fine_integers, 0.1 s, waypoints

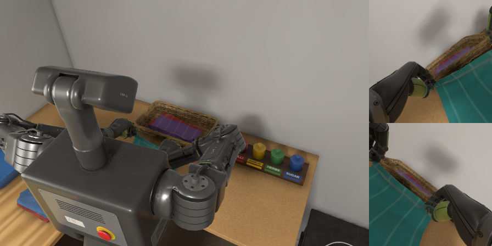R 440 32 70, 50 -2 -86, 86 -4 50, 0, tips 16 43 123, 22 57 125, 4 56 124, -13 52 122, -28 54 110. L 481 234 83, 49 -11 -87, -85 19 -50, 0, tips 15 -47 121, 22 -56 125, 4 -52 123, -12 -50 121, -28 -52 109. Base. Camera -302 -354 971, 69 29 -66, 35 -93 -5
44016,3167,6975,19676,18737,5074,0,1615,4293,12262,2205,5724,12503,414,5583,12436,-1259,5190,12194,-2782,5390,10958,48097,23357,8322,-17271,21500,-5750,0,1513,-4726,12124,2199,-5568,12535,437,-5163,12315,-1242,-5026,12132,-2788,-5194,10944,0,0,0

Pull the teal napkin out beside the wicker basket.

44477,3088,6589,19172,18299,5588,8,1710,5922,11550,2067,4533,12017,437,5139,12239,-1260,5229,12195,-2772,5433,10960,48743,23224,7745,-16880,21045,-6348,0,1759,-5993,11525,2035,-4318,12036,452,-4980,12221,-1243,-5052,12131,-2764,-5371,10944,31,-96,-3
